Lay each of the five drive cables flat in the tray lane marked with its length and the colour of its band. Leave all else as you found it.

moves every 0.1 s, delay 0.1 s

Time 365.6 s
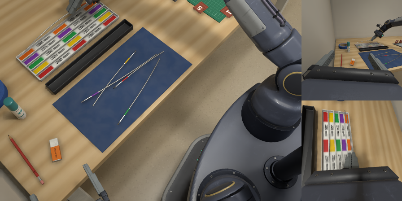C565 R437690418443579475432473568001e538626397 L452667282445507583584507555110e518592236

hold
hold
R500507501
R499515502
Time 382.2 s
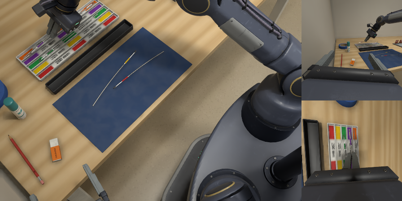C565 R425690396451587494429465561003e527624377 L452667282445507583584507555110e518592236

R501500500
hold
hold
hold
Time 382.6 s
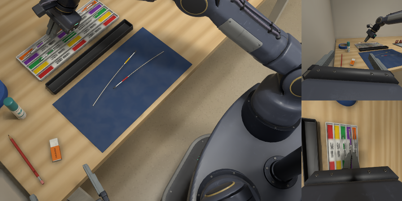C565 R425690396451587494429465561003e527625377 L452667282445507583584507555110e518592236

hold
hold
R500507501
R498515502
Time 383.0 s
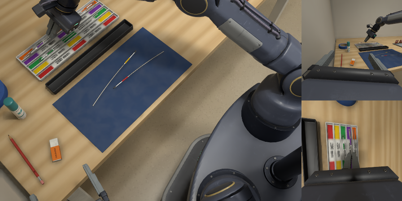C565 R425691396451587494429465561003e527625377 L452667282445507583584507555110e518592236

R497517503
R498511502
R500505500
R501501500
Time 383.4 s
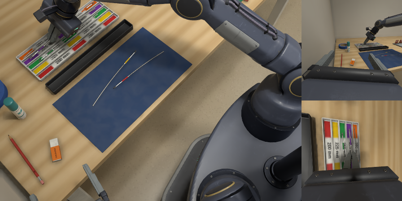C565 R423697397451587494429465561003e525628378 L452667282445507583584507554110e518592236

hold
hold
R501499500501500500510
R501499500501500500506
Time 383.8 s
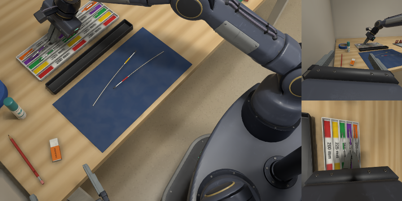C565 R423697397451587494429464561003e525628378 L452667282445507583584507555110e518592236

hold
hold
hold
hold
